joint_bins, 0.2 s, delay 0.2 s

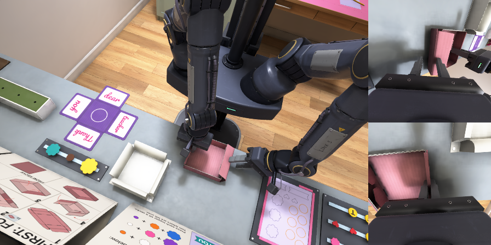R joints -41 56 -17 115 -11 21 39, 359 -26 17, 0 -1 -100, 1 -100 1, 6. L joints -6 47 -30 122 -113 -46 103, 359 140 40, 1 -65 -76, 1 -76 65, 35. Torso joints 543. Base. Camera 694 9 745, -50 -12 -86, -36 93 9

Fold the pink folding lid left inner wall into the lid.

128 128 128 128 128 128 128 0 124 128 130 129 131 132 130 81 128 128 128 128
